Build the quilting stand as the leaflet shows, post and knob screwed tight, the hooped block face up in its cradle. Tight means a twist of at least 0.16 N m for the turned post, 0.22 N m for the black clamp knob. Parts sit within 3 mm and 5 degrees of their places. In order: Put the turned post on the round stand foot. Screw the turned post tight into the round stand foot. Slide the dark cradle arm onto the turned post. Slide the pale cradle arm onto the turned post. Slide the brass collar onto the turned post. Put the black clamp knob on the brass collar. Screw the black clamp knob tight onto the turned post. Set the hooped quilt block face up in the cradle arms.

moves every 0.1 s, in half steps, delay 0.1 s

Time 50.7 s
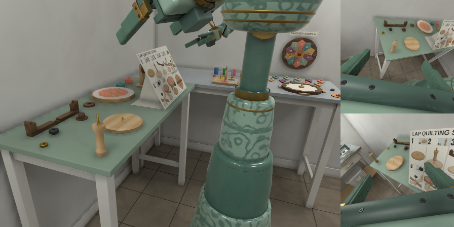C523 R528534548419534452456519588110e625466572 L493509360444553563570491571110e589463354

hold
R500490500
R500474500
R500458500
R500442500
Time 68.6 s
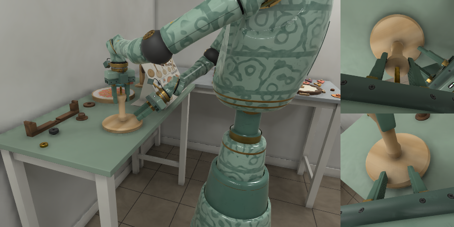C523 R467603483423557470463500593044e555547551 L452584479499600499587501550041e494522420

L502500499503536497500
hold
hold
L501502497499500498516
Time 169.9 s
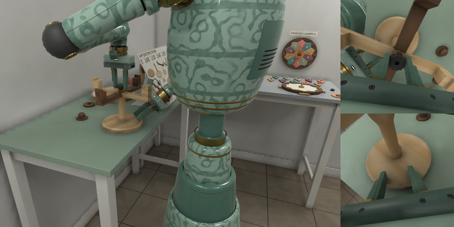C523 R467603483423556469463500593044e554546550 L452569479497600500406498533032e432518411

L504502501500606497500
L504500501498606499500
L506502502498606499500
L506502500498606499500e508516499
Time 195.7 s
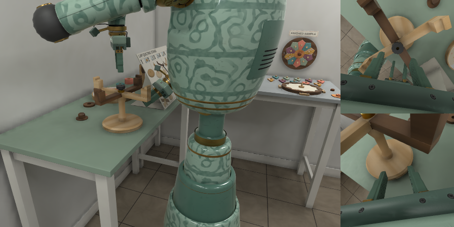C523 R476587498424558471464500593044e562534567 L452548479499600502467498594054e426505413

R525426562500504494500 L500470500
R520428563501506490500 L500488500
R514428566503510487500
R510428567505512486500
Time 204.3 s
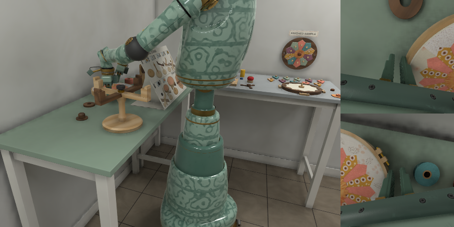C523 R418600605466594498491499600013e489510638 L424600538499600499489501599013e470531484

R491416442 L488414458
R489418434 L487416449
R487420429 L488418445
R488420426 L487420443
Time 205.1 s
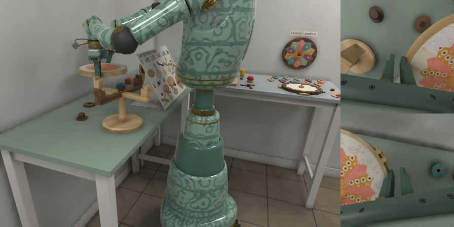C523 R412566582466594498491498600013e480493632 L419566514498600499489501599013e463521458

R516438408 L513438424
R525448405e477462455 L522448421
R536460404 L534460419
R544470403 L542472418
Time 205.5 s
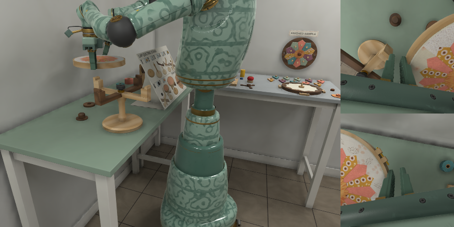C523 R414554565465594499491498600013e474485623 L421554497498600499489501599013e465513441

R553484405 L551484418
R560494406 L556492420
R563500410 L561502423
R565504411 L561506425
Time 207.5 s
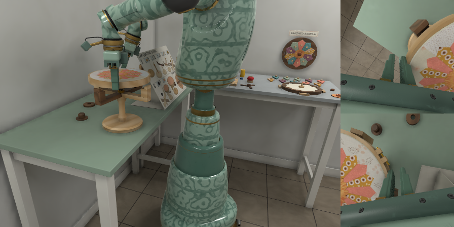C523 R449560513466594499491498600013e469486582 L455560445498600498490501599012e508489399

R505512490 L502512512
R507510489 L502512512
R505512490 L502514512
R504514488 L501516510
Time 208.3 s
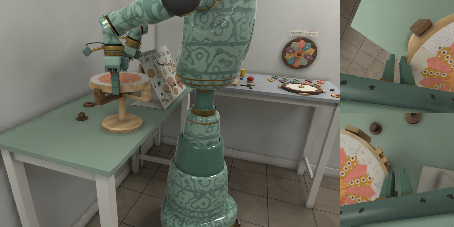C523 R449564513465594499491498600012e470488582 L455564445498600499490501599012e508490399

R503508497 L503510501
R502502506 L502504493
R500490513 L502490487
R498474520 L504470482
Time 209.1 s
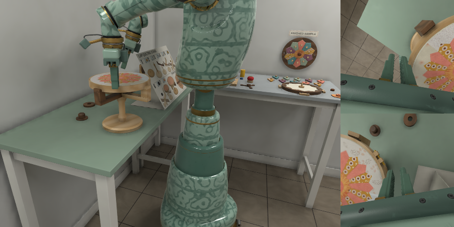C523 R449556518466594498490499600014e469482588 L456556441498600500490500599014e511482397

R500484506 L501484496
hold
hold
hold
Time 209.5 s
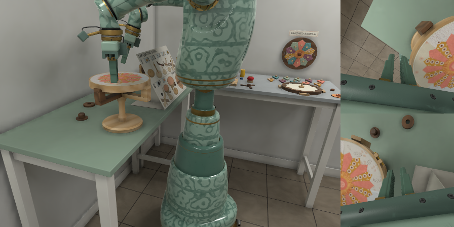C523 R449552519467594498490499600014e468479590 L456552439499600500490500599014e513479397

hold
R498492513500500500540 L509494491500500500540
R497482528500500500540 L522488478500500500540
R498470545498500501540 L535480465500500500540
R498464558500500500540 L546474455500500500540
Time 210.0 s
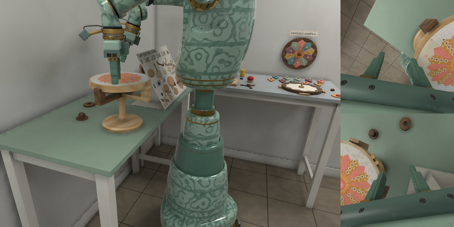C523 R448549523466594498490499600054e468478593 L459550436499600500490500600054e515474397

R495462563500500500540 L556468446500500500540
R495464561500500500511 L558464439
R495470548 L554466442
R497480530 L549472450
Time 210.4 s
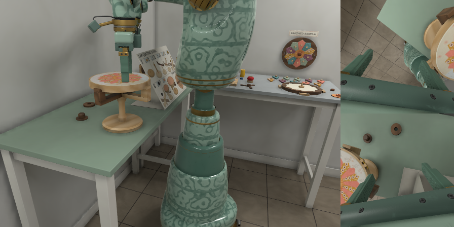C523 R447541536466594497490500599100e470472607 L471544424499600499490500600100e528455400

R499490515 L536480463
L522488476
L511494488
hold
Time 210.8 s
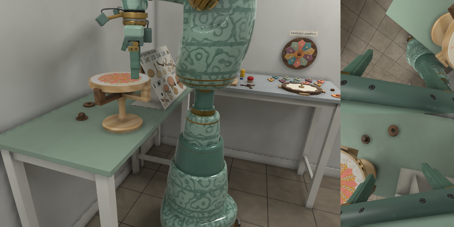C523 R447539539466594497490499599100e471470611 L478540417499600500490500600100e539448403

hold
hold
hold
hold
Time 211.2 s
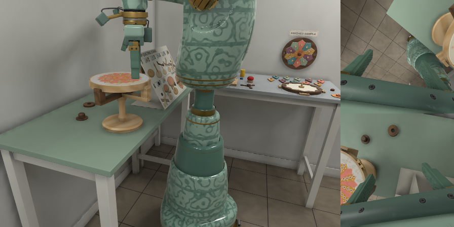C523 R447539539466594497490499600100e471470611 L478540417499600499490500600100e539447404

hold
hold
hold
hold
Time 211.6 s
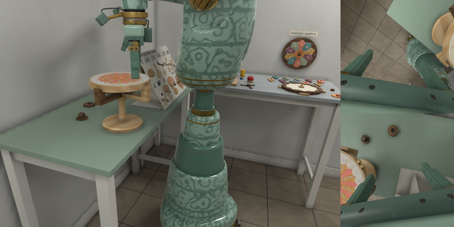C523 R447539539466594497490499600100e471470611 L478540417499600499490501600100e539447404

done
